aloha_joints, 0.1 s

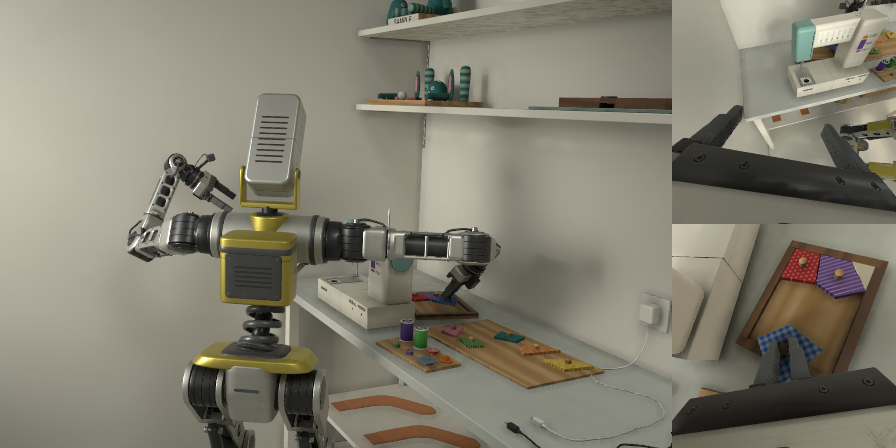R joints 84 89 -95 82 -51 64 -74, 424 -472 72, 36 51 -78, 81 -58 -1, 14. L joints 62 45 -12 90 -80 100 -47, 489 238 317, 28 -77 -57, -96 -18 -23, 110. Torso joints 322. Base. Camera -1688 -405 646, 98 13 -17, 14 -99 3
[1.089, 0.781, -0.217, 1.574, -1.389, 1.741, -0.812, 1.00, 1.464, 1.561, -1.661, 1.427, -0.886, 1.125, -1.296, 0.13, 0.322, 0.000, 0.000, 0.000]

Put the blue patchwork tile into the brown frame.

[1.089, 0.781, -0.217, 1.573, -1.388, 1.741, -0.812, 1.00, 1.450, 1.453, -1.647, 1.323, -0.861, 1.263, -1.487, 0.00, 0.322, 0.000, 0.000, 0.000]
